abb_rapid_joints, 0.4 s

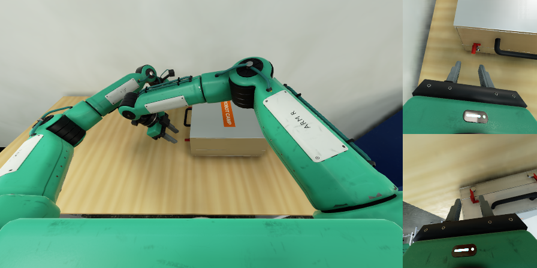R joints 98 -16 -108 74 97 -105 -1, 506 120 115, 6 -54 -84, 100 -1 8, 44. L joints 72 32 -68 73 -85 69 -60, 745 128 120, 14 -57 -81, -98 0 -18, 44. Torso joints 591. Base. Head 0 50. Camera 133 2 577, 64 0 -77, 0 -100 0
T_ROB_R: MoveAbsJ [97.8,-15.9,-108.1,73.9,97.4,-105.4,-1.0], vmax, fine, tool0;
T_ROB_R: g_MoveTo 43.6;
T_ROB_L: MoveAbsJ [72.3,32.4,-67.9,73.0,-84.7,69.3,-59.7], vmax, fine, tool0;
T_ROB_L: g_MoveTo 43.6;
Set_torso [591.3];
Set_base [0.0,0.0,0.0];
Set_head [0.1,50.1];

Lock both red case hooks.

T_ROB_R: MoveAbsJ [98.8,-17.9,-107.4,73.9,97.2,-106.3,1.5], vmax, fine, tool0;
T_ROB_R: g_MoveTo 49.6;
T_ROB_L: MoveAbsJ [71.0,33.9,-63.6,67.3,-77.2,72.2,-67.9], vmax, fine, tool0;
T_ROB_L: g_MoveTo 49.6;
Set_base [-0.1,0.1,0.0];
